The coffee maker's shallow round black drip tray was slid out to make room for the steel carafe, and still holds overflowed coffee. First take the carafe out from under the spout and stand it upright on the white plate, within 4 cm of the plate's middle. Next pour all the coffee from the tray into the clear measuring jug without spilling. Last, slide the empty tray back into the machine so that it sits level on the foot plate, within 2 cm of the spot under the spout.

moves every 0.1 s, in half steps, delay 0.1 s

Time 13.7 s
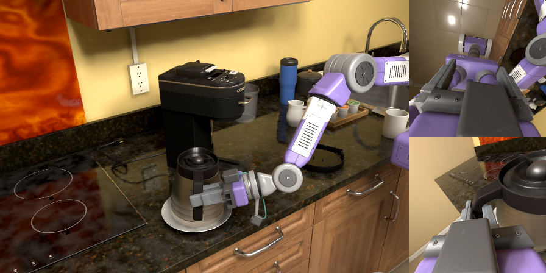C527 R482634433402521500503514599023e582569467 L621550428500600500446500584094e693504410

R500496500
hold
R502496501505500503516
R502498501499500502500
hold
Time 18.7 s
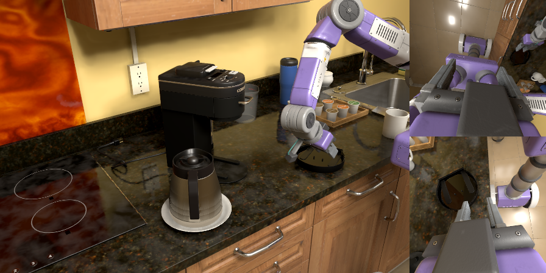C527 R586641497556570544561502421039e585542504 L621550428500600500446500584094e693504410

R537522533495536506500
R536524530495536506500
R532526528495534506500
R525524525496528507500
R518516516497520505500
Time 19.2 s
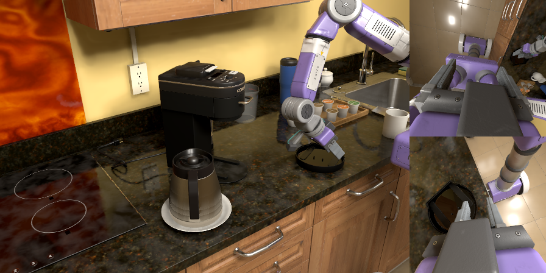C527 R595647505562575521532500405039e589539517 L621550428500600500446500584094e693504410

R510508507499510502500
R504504502
hold
hold
hold
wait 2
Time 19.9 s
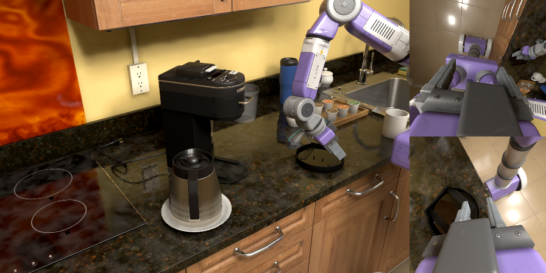C527 R597649507562576517526500403039e590539520 L621550428500600500446500584094e693504410

R498502499
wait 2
R500502500500500500481
R499506502
R497514501
R495526502
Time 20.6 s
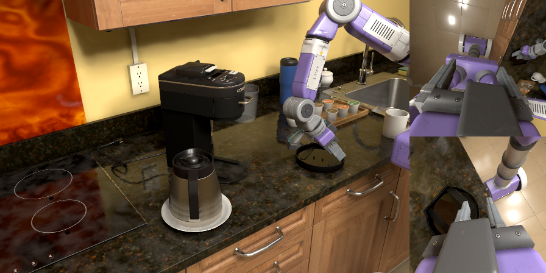C527 R597649507562576517526500403039e589539520 L621550428500600500446500584094e693504410

R493536501
R495538502
R497534501
R500526500
R500518500
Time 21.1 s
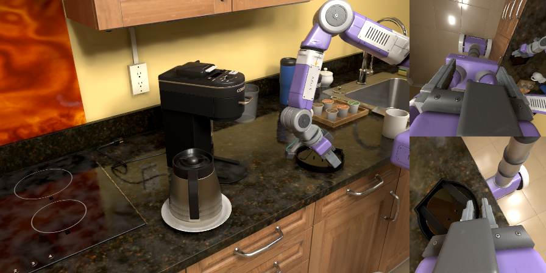C527 R596658507563576517526500403020e585546519 L621550428500600500446500584094e693504410

R500508500
hold
hold
hold
R500500500500500500480
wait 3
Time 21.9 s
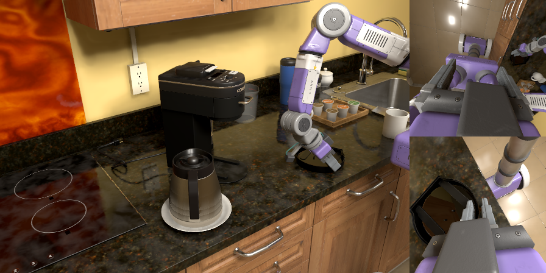C527 R596660507562576517526500403020e584548519 L621550428500600500446500584094e693504410

hold
hold
hold
hold
R499498502
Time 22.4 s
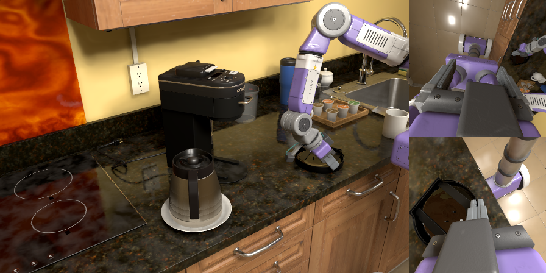C527 R596660507562576517526500403004e584548519 L621550428500600500446500584094e693504410

R499492502
R500482504
R500472509
R499460515500498500500
R498450521502496501500
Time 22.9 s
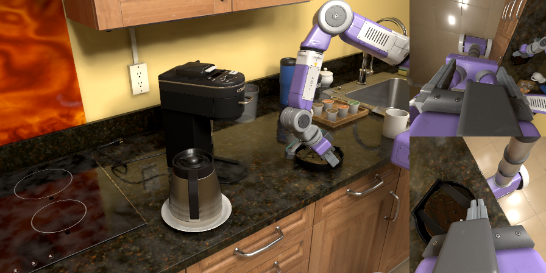C527 R596657508562577516526500403004e586545520 L621550428500600500446500584094e693504410

R498440533502490501500
R498434546500486500500
R500434561501482498500
R500436572503476499500
R498442580503474499500
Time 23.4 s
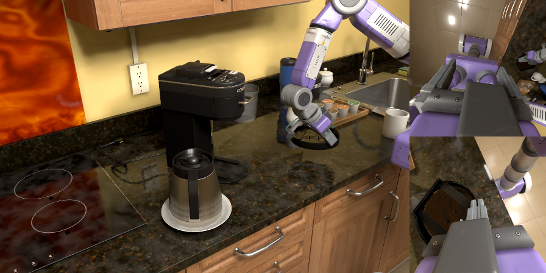C527 R595641519560577522536499407004e596533523 L621550428500600500446500584094e692504410

R498448585501472498500
R500456590501472498500
R496462593502472501500
R494468597502472501500
R493472598502472501500
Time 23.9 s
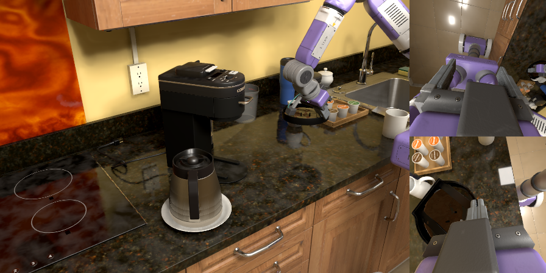C527 R595628542552577537558499419004e608523527 L621550428500600500446500584094e693504410

R492476597502472501500
R490480596502474501500
R489484598502476501500
R489486598502476501500
R487488597502476501500
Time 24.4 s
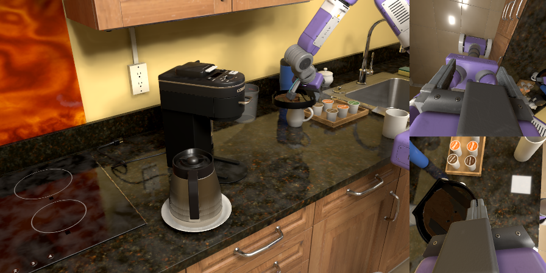C527 R593623568542577549576499436004e615519531 L621550428500600500446500584094e693504410

R487490597502478501500
R486492599502480501500
R484494598502480501500
R483496597502480501500
R484498595501482503500
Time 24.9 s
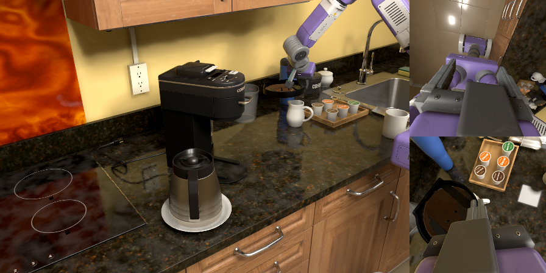C527 R589620595531576556588499452004e616521535 L621550428500600500446500584094e693504410

R482498594501484503500
R482500590501484503500
R484502582501486503500
R485502571502488501500
R486502556502490501500
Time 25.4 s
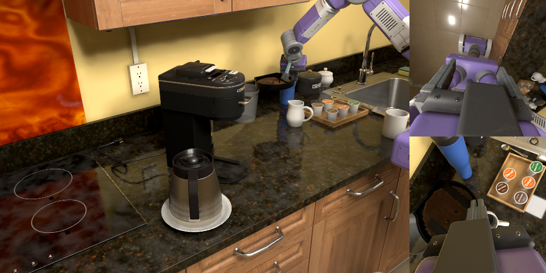C527 R585620620522577560594499466004e613528543 L621550428500600500446500584094e693504410

R489502542501494503500
R493500530501496503500
R495500522
R495500513
R497500505501498503500
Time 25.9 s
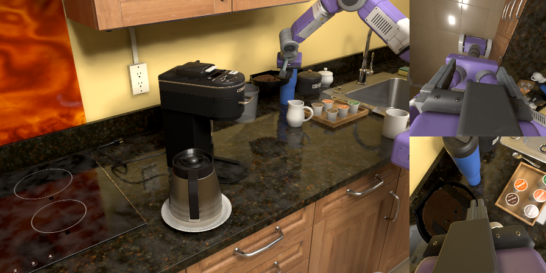C527 R583621631519576562596499472004e612533548 L621549428500600500446500584094e693504410

hold
hold
hold
hold
hold
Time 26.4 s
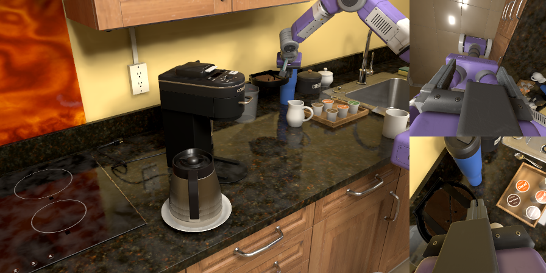C527 R583621632518576562596500472004e612533548 L621550428500600500446500584094e693504410

hold
hold
hold
hold
hold
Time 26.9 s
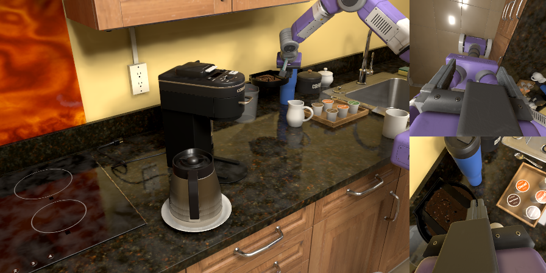C527 R583621631518576562596500472004e612533548 L621550428500600500446500584094e693504410

hold
hold
hold
hold
hold
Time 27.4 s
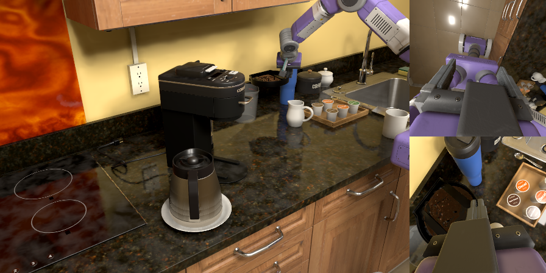C527 R583621631518577562596500472004e612533548 L621550428500600500446500584094e693504410

hold
hold
hold
hold
hold
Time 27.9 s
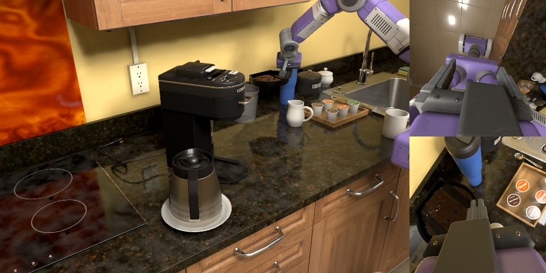C527 R583621631518577562596500472004e612533548 L621550428500600500446500584094e693504410

hold
hold
hold
hold
R493496496503508504500
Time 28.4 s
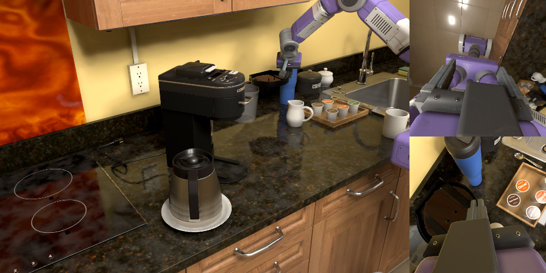C527 R583621631518577562596500472004e612533548 L621550428500600500446500584094e693504410

R485494494505514507500
R473492490507508504500
R465488489506500497500
R463484489505496491500
R464482490506496489500
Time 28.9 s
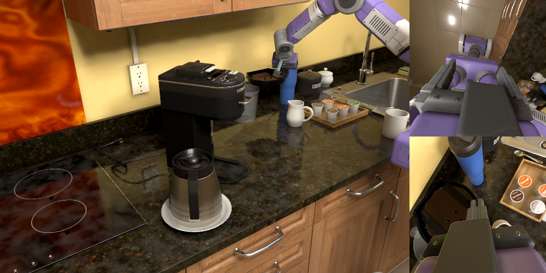C527 R578619630520574564594502467004e609535547 L621550428500600500446500584094e693504410

R471480494507494488500
R479480498507494486500
R486480501509494487500
R490482502508496489500
R493482501507496490500
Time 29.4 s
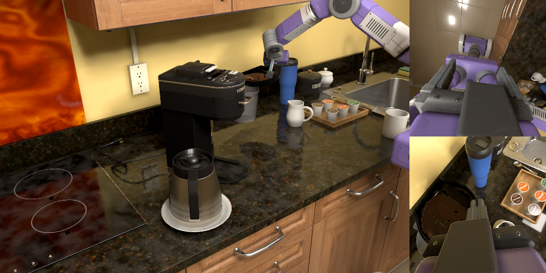C527 R571615628526567569596492471004e605538545 L621550428500600500446500584094e693504410

R495486502505496491500
R495486502505496491500
R495486502507496490500
R495486502507496490500
R495486502506496492500
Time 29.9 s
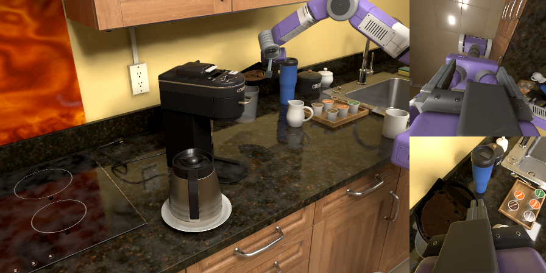C527 R569611629530561574595484474004e603539544 L621550428500600500446500584094e693504410

R493486501506496492500
R493486501507496490500
R493486501506496489500
R493486501505496491500
R493486501506496492500
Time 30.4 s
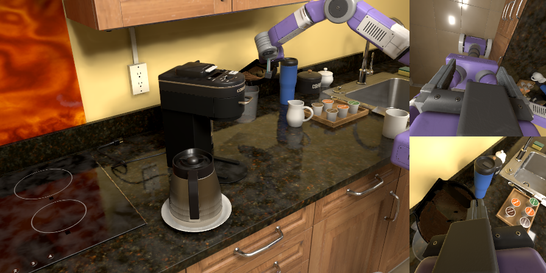C527 R567607629533554578594476477004e601541543 L621550428500600500446500584094e693504410

R493488501506496492500
R493486501507496490500
R492484498508496489500
R490486497508496489500
R489486499508496489500
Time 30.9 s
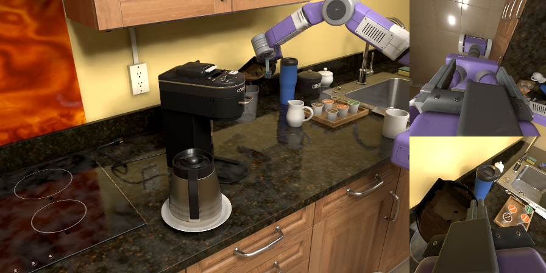C527 R565603629534545582593469479004e598542541 L621550428500600500446500584094e693504410

R489486499510496489500
R489484499510494489500
R490484497509494487500
R488484496510494485500
R485484494513494484500
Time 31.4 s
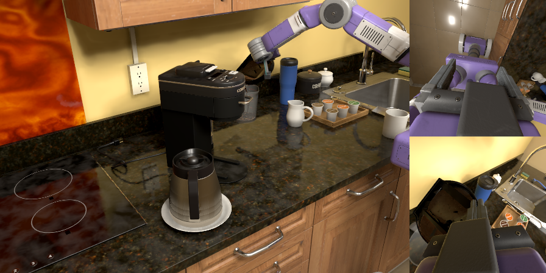C527 R563600629535535587590460480004e596544540 L621550428500600500446500584094e693504410

R484484496514494482500
R482482495516492483500
R481482492516490482500
R479482489517490480500
R476484485520490479500
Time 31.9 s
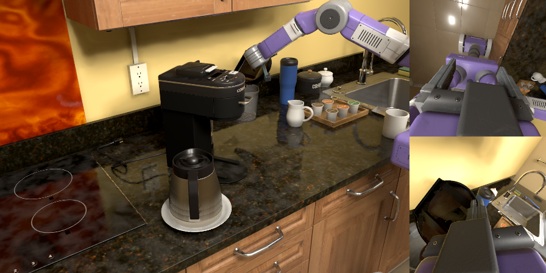C527 R558595628533517593583449480004e592547537 L621550428500600500446500584094e693504410

R476484485523490478500
R474484484524490476500
R475488482524490476500
R476490481524490476500
R476492481526488476500
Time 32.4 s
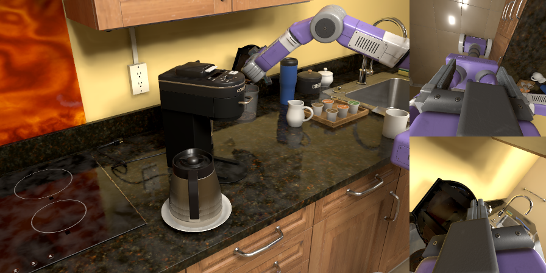C527 R552591624525492596573436476003e587552533 L621550428500600500446500584094e693504410

R477494479528488476500
R478498477527488478500
R478500477527490478500
R481502476526490480500
R483504477525490482500
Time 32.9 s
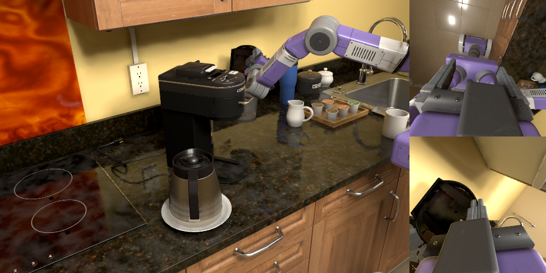C527 R546590618510464593562429466003e582560529 L621550428500600500446500584094e693504410

R484504478522490484500
R488502480518492487500
R491500484515494490500
R495502488511498492500
hold
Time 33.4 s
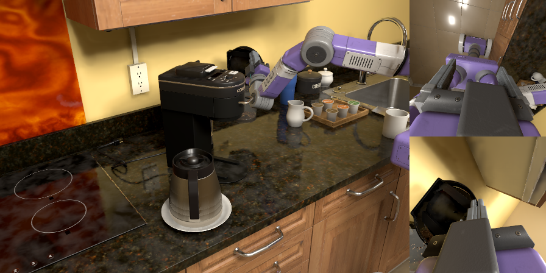C527 R542591612497447585555428457003e580567526 L621550428500600500446500584094e693504410

hold
hold
hold
hold
hold
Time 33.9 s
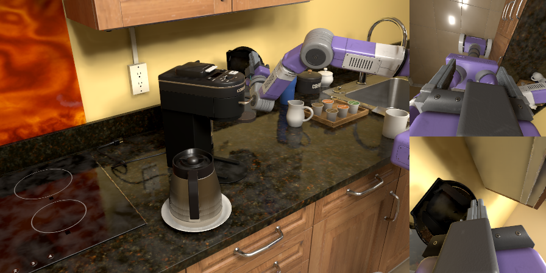C527 R541591612496445584554428456003e579568526 L621550428500600500446500584094e693504410

R502498505497502501500
R506496510494506503500
R511496517488508510500
R515496524481510515500
R518496525475512518500
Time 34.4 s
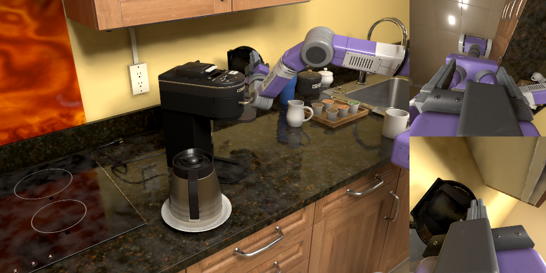C527 R543591614501450586554428457003e580566527 L621550428500600500446500584094e693504410

R521496525473512522500
R521498525473510522500
R522498523474510523500
R524502515474510523500
R526504502475508521500
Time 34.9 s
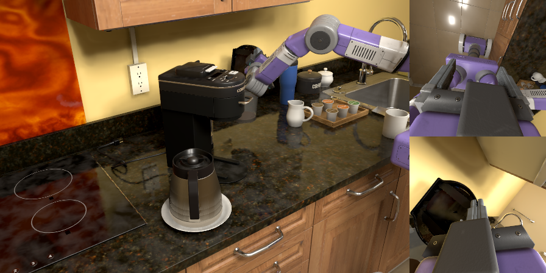C527 R548590620517474595564430469003e584558530 L621550428500600500446500584094e693504410

R532508469476502519500
R540510437477498517500e537420486
R545514415475496516500
R546516409475496518500
R543522405474496520500
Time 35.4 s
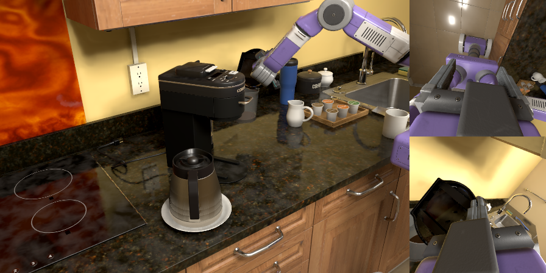C527 R557593610521500598575436484003e592540528 L621550428500600500446500584094e692504410

R541528404474496520500
R537532404475494518500
R533536402475494518500
R529540402475496518500
R524544402475496518500
